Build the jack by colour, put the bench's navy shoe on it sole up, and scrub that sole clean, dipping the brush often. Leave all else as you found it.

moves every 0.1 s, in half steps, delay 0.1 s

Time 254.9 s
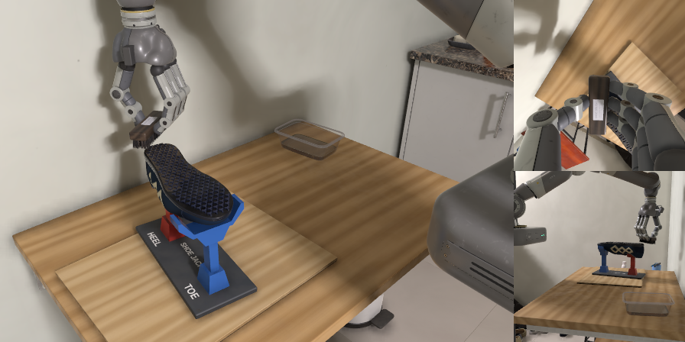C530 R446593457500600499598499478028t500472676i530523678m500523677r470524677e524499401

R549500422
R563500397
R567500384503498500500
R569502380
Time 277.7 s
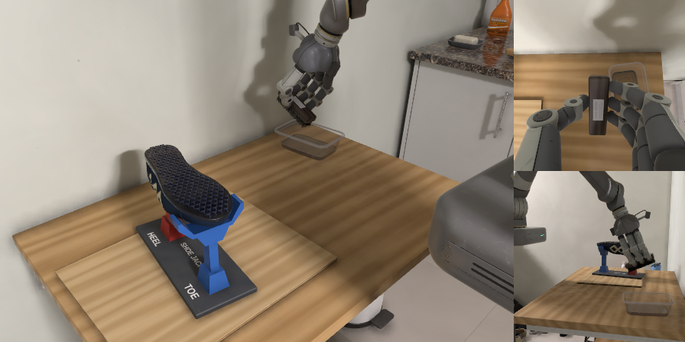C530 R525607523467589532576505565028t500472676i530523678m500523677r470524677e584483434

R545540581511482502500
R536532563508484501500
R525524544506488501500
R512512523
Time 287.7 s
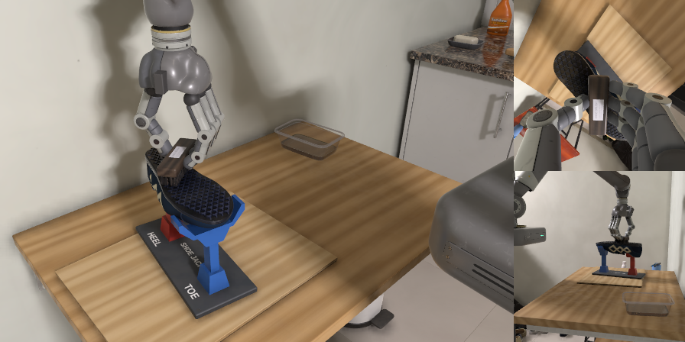C530 R463591426498600502598503479028t500472676i530522678m500523678r470524677e542476386

R432494621
R434502617498500497500
R442506600
R446512586497500500500
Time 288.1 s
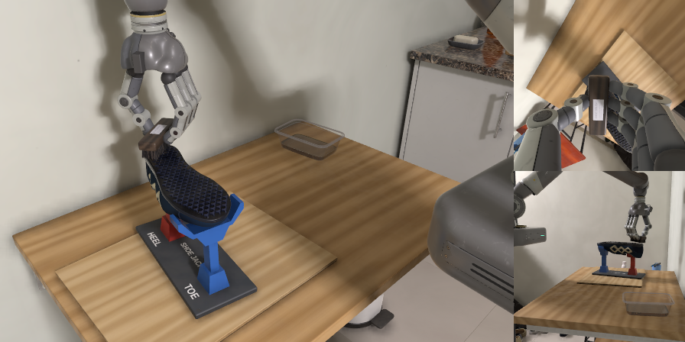C530 R450591450500600500598500479028t500472676i530522678m500523678r470524677e529492399

R463512562
R503506498m500485495
R540496439
R559494405
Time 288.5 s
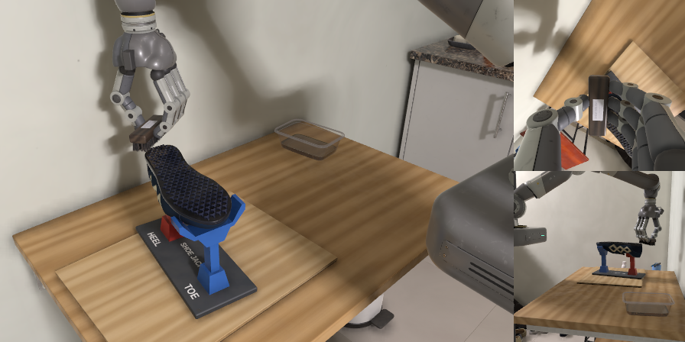C530 R449593452500600499598500479028t500472676i530523678m500523677r470524677e528494401

R563500392e560416439
R565502386503500500500
R568504379
R554502404
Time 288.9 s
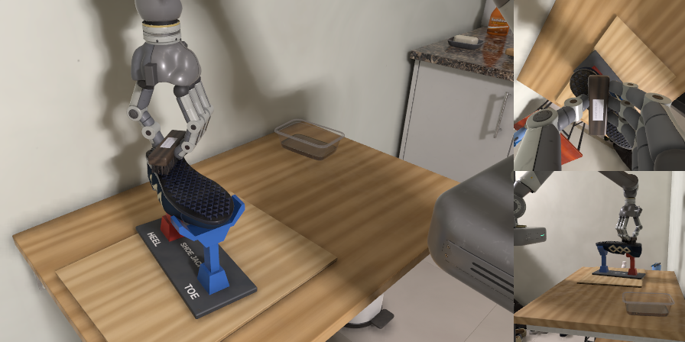C530 R463593427498600501598502478028t500472676i530522678m500523677r470524677e541477387

R525502457
R505502494499500498500
hold
hold
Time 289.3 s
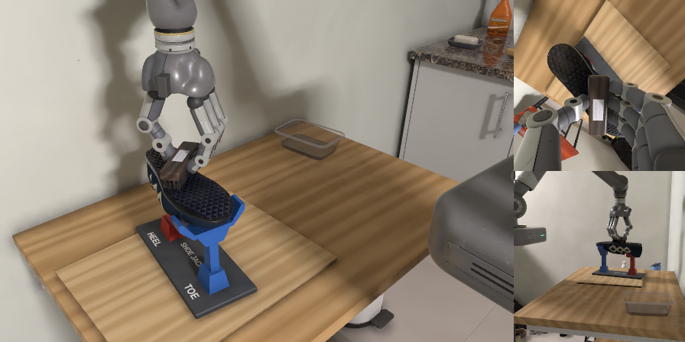C530 R466593422499600501598502478028t500472676i530522678m500523677r470524677e545474384

R500502500
hold
hold
R502478503502496499500
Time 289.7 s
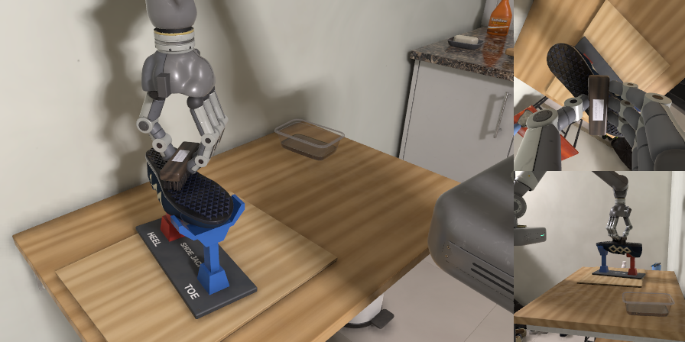C530 R466593422499600501598501478028t500472676i530522678m500523677r470524677e544474384

R506456508503492500500
R515456521507484502500
R526474536511474505500
R529488540514468505500
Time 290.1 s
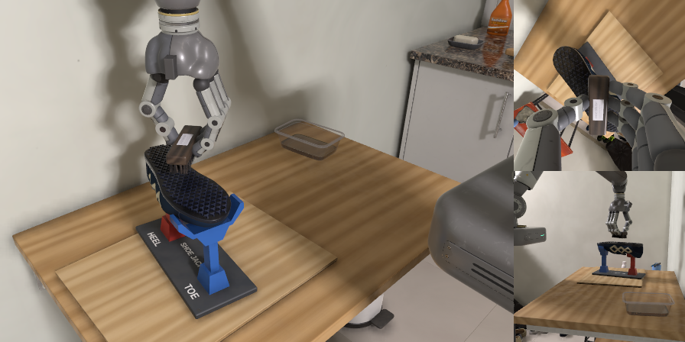C530 R470585426497600506600504491028t500472676i530522678m500523677r470524677e550471383

R531492542514468505500
R531492542512468503500
R531492542512466503500
R531494542514468505500
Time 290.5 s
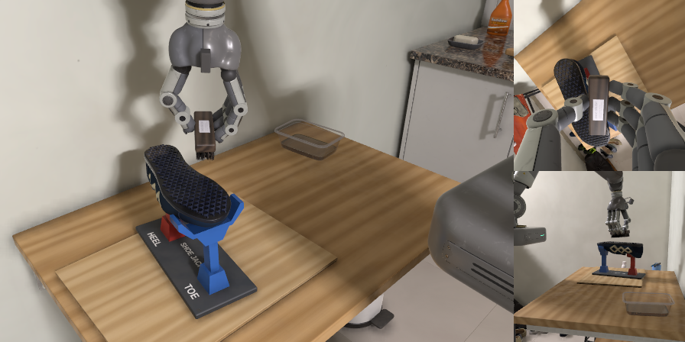C530 R476583436491599514598507517028t500472676i530522678m500523677r470524677e558467384

R532494541514468505500
R533494542514468505500
R532494544514468505500
R532494541514468505500
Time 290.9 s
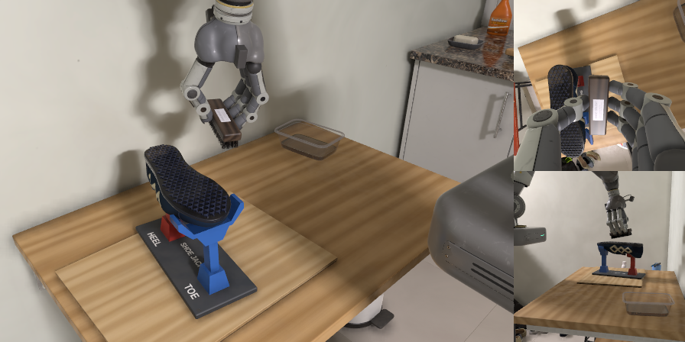C530 R483582445482596521591508542028t500472676i530522678m500523677r470524677e566464385

R532494541514468505500
R531494542514468505500
R532494544514468505500
R532494544514468505500
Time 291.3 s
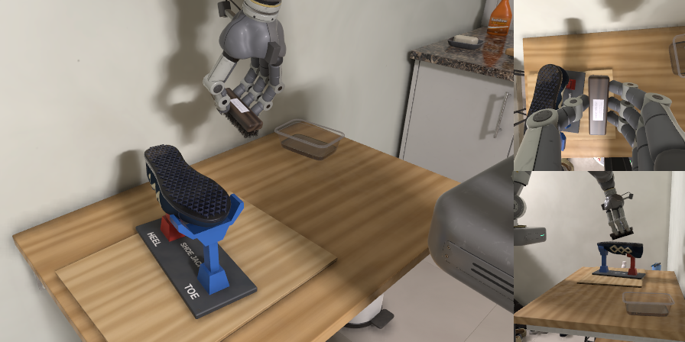C530 R490581455473593525577505564028t500472676i530522678m500523677r470524677e573462386

R532494541512468503500
R531494539512468503500
R528494539511470505500
R524496532511476505500
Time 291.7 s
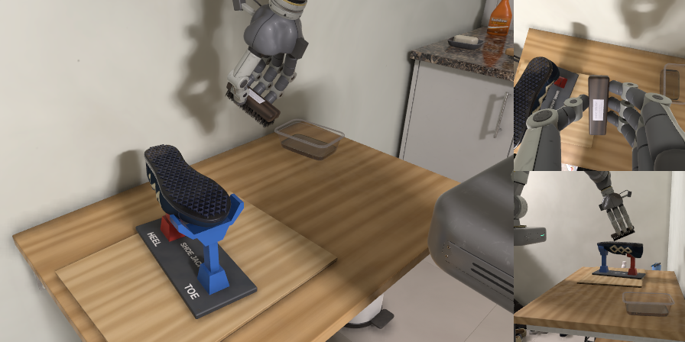C530 R496580464464590526560501580028t500472676i530522678m500523677r470524677e578461388

R517498523507482502500
R507498510503490500500
R502498503
hold
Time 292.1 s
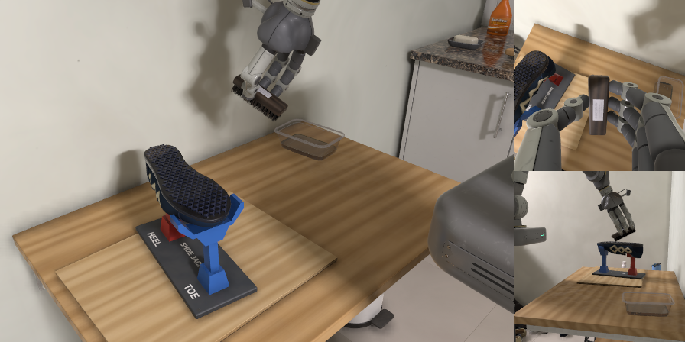C530 R498579467461588526552498585028t500472676i530522678m500523677r470524677e580461390

hold
R504480509
R512466523501502502500
R525490548501504502500
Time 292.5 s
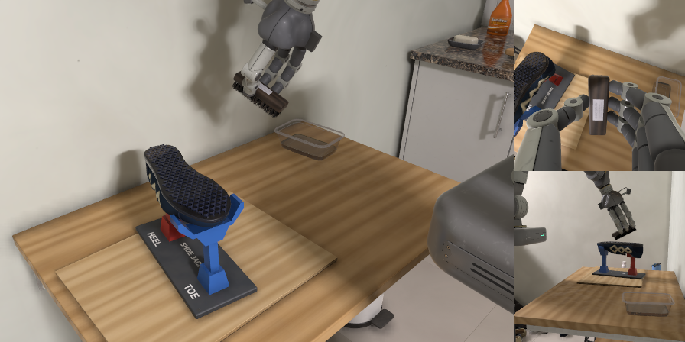C530 R499576469461588526553498585028t500472676i530522678m500523677r470524677e581461389

R535526571500506500500
R538546586498506501500
R541550587500506503500
R544548584501506502500
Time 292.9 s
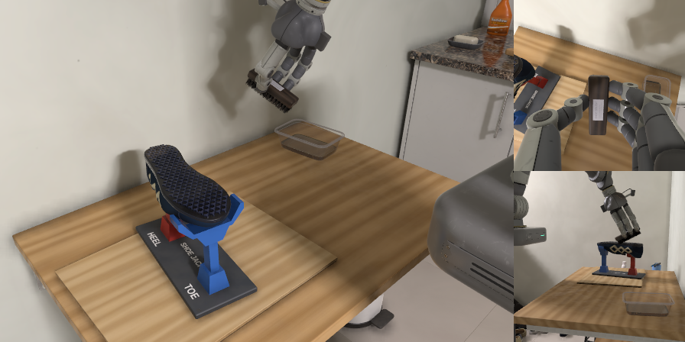C530 R508584486461588527557499582028t500472676i530522678m500523677r470524677e578464401

R543550585501506502500
R540552585501506502500
R541550584501506502500
R541550584502506503500
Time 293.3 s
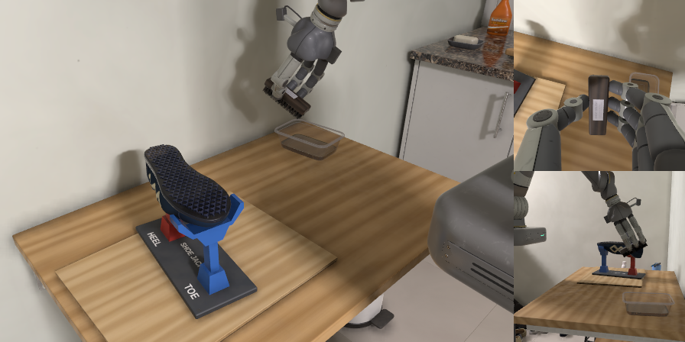C530 R517595505462588529560500580028t500472676i530522678m500523677r470524677e578471417

R541550584502508503500
R541550584501506502500e517546571
R541550584501506502500e519550570
R540548582501506502500e517550564
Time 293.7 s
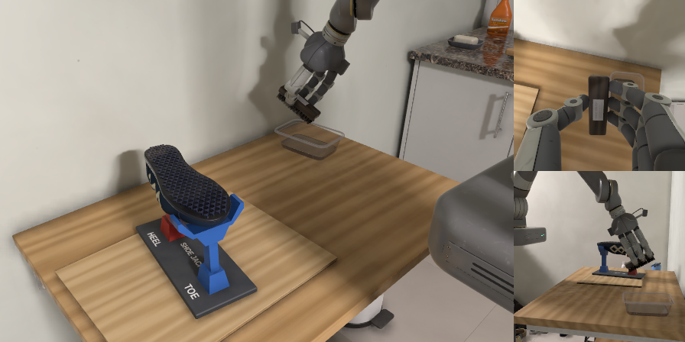C530 R526606524462587531564500577028t500472676i530522678m500523677r470524677e581482433

R535544576503506500500e514550557
R529536560503506500500e512542543
R523526545e508532531
R512512523e503516515
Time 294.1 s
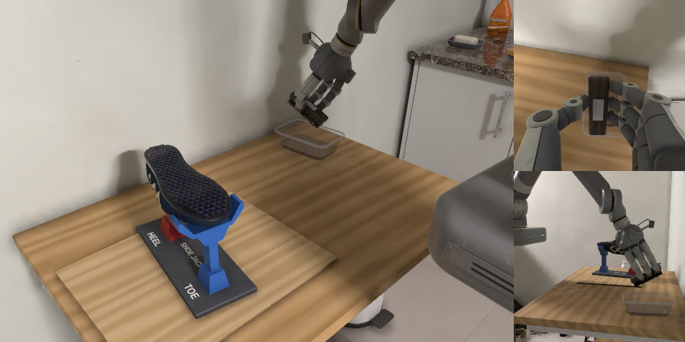C530 R533615538462587533566500575028t500472676i530522678m500523677r470524677e583492443

hold
R499498498
hold
R500504500
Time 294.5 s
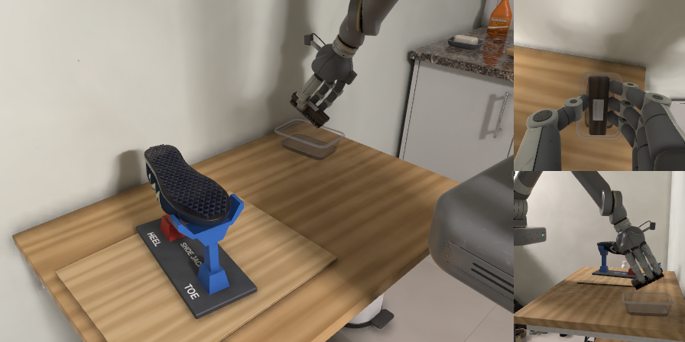C530 R533615539463587533566500575028t500472676i530522678m500523677r470524677e583492443

R500522500
R500544500
R498562501
R498568501
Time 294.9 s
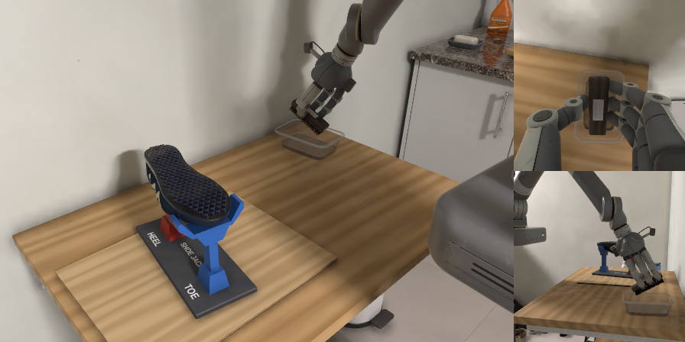C530 R533624539463587533566500575028t500472676i530522678m500523677r470524677e584497447

R499558498
R502542499501502502500
R500522500
hold
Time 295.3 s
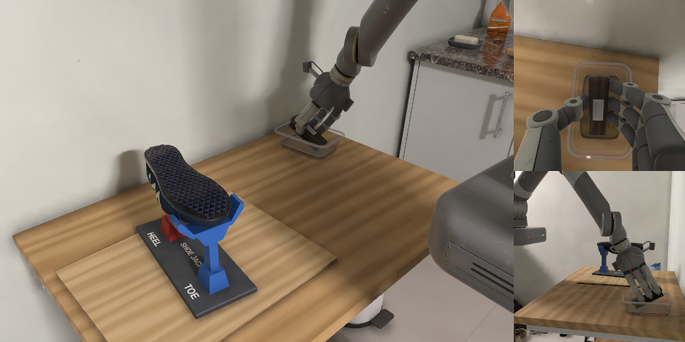C530 R533634539462586534567500574028t500472676i530522678m500523677r470524677e586503452

hold
hold
hold
R500472500
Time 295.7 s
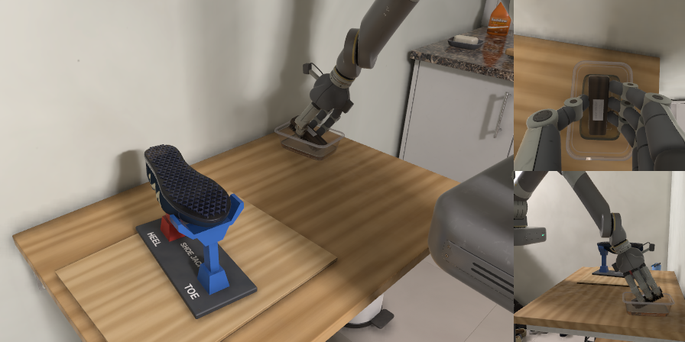C530 R533634539462586534567500574028t500472676i530522678m500523677r470524677e586503452

R498444497
R492420486499502498500
R483412473496506498500
R466420450493512500500
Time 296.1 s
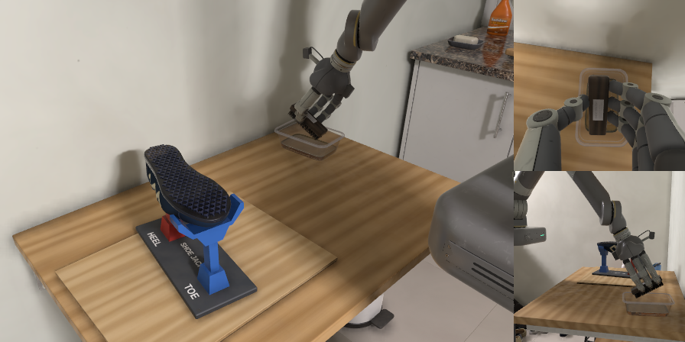C530 R531618536463587534569501573028t500472676i530522678m500523677r470524677e582492443

R454436427490518500500
R447450417489520498500
R443456415489520498500
R444460412487522499500
